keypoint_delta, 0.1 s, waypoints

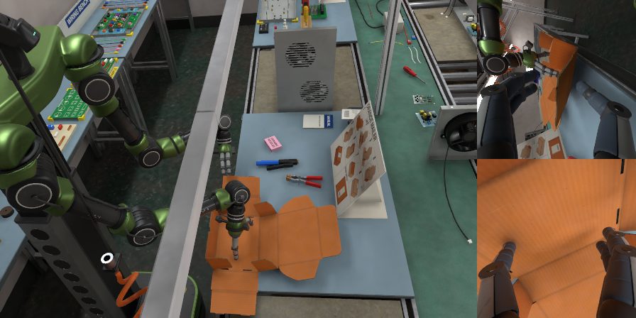R -128 1300 925, 8 98 16, 35 -18 92, 126, tips 0 -75 145, 12 77 145, -12 71 147. L -182 1224 1191, 5 30 -95, -2 95 30, 60, tips 0 40 145, 12 -38 147, -12 -38 146. Base. Camera 1342, -8 69 72, 99 11 0

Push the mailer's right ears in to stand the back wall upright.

R515500490477509546535478507t500501500i500497501m500502500 L523461485485546542477553504i500500500m500500500 B500500499
